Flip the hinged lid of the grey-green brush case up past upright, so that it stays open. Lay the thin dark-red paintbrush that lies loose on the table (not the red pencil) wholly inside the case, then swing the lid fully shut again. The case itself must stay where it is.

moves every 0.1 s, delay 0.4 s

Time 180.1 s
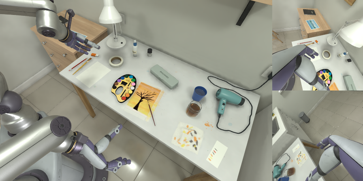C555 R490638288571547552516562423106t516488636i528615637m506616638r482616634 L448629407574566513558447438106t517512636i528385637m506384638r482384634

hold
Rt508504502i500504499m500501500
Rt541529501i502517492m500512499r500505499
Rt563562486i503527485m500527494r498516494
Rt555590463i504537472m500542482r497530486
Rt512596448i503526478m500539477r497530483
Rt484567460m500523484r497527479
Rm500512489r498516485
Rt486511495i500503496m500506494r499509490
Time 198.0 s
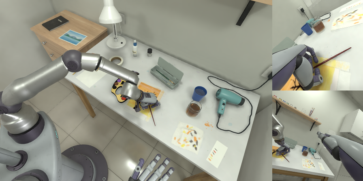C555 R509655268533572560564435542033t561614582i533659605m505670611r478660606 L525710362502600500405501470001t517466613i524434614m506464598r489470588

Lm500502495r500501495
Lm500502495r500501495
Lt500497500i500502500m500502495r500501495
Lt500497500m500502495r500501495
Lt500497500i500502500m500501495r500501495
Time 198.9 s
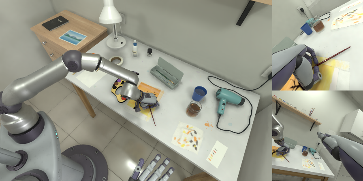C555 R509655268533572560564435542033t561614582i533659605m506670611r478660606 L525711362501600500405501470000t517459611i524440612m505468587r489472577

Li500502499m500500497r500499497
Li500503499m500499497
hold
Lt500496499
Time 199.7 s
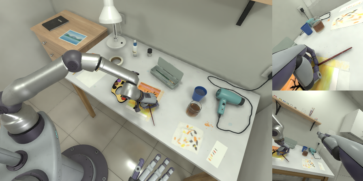C555 R509655268533572560564435542033t561614582i533659605m505670611r478660606 L525711362501600500405501470000t517458612i524443612m506468578r489472570

L500492500
L500491499
L500490500
L500487500
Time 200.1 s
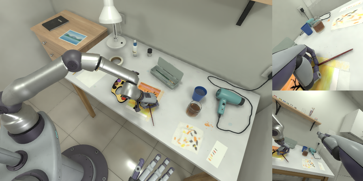C555 R509655268533572560564435542033t561614582i533659605m505670611r478660606 L525709362501600500405501470000t517457612i524442612m505468578r489472570

L500483500
L500485500
L500492500
hold
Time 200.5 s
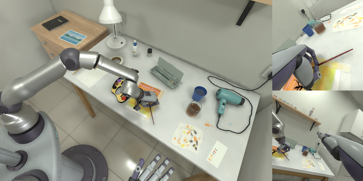C555 R509655268533572560564435542033t561614582i533659605m505670611r478660606 L525705362501600500405501470000t517457612i524442612m505468578r489472570

hold
L503493514502495497500
L505486529505490494500
L507482538507487492500
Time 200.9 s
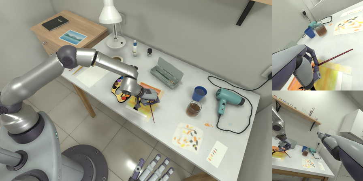C555 R509655268533572560564435542033t561614582i533659605m505670611r478660606 L524701362501600500405501470000t517457612i524442612m505468578r489472570

L508481541508486492500
L510481544509485491500
L512483546510485491500
L515488548511487492500
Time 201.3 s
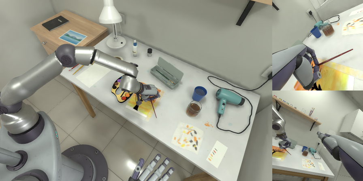C555 R509655268533572561564435542033t561614582i533659605m506670611r478660606 L527696372508599506409510459000t517457612i524442612m505468578r489472570

L517492550513488493500
L519498549515490494500
L520501548516491495500
L521504548515492496500
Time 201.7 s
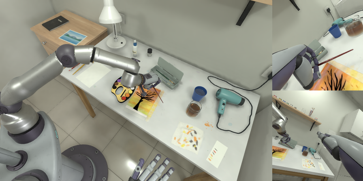C555 R509655268533572560564435542033t561614582i533659605m506670611r478660606 L532688393517596522422527444000t517457612i524442612m505468578r489472570

L520506544514494496500
L513512530510496497500
L507517514506498498500
L504518506
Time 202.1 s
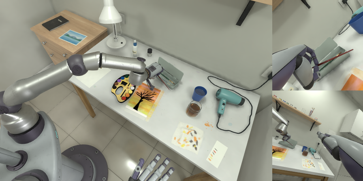C555 R509655268534572560564435542033t561614582i533659605m505670611r478660606 L541688415519588544433544441000t517457612i524442612m505468578r489472570

L502517502
L502516501
L501515501
L500510501
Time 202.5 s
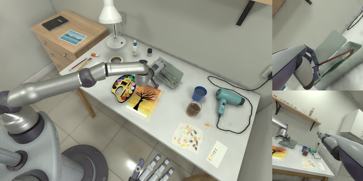C555 R509655268533572560564435542033t561614582i533659605m505670611r478660606 L545694424520583553436552443000t517457612i524442612m506468578r489472570

hold
L500502500
hold
hold
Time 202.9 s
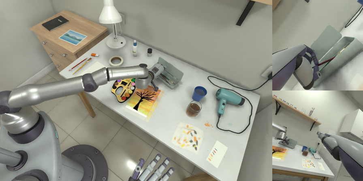C555 R509655268533572560564435542033t561614582i533659605m505670611r478660606 L545699424520582553436552443000t517457612i524442612m505468578r489472570

L500501500503500502500
L500500500504499504500t501497498
Lt500499500i500501500
L500500500501500501500t500501500i500499500
Lt500502500i500498500
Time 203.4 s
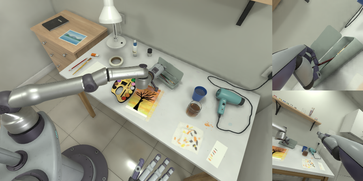C555 R509655268533572560564435542033t561614582i533659605m505670611r478660606 L545699424519582554436552444000t517457612i524442612m506468578r489472570

Lt500503501i500497500
Lt500503500i500497500
Lt499504500i500497500
Lt499504500
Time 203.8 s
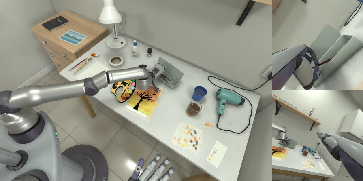C555 R509655268533572560564435542033t561614582i533659605m506670611r478660606 L545699424517581556434552445000t517458612i524441612m506468578r489472570

Lt500504501
Li500499500
L500499500500500499500t501505501i500497500m500500503r500500503
L499493499498500498500t501506502i500495501m500498510r500499510
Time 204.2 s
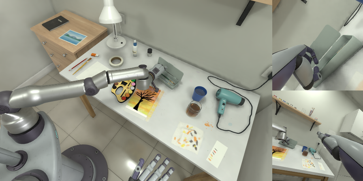C555 R509655268533572560564435542033t561614582i533659605m506670611r478660606 L545699424517581556434552445000t516461612i524438612m505468578r489472570

L498485498497501497500t501506501m500498510r500499512
L497478498495503495500t501507500i501492502m500497510r500498511
L497478498493505495500t500509502i501487501m500497509r500498508
L496477500493507495500t500513505i501484505m500498508r500498506
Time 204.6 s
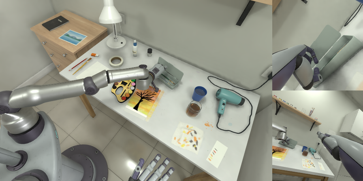C555 R509655268533572560564435542033t561614582i533659605m505670611r478660606 L545698424518581555435552444000t517466613i524435612m506468582r489472574

L497477502492508495500t499515513i501482516m500499507
L500478507491508494500t500514518i501483523
L504481513491508494500t499512517
L508485516492508495500
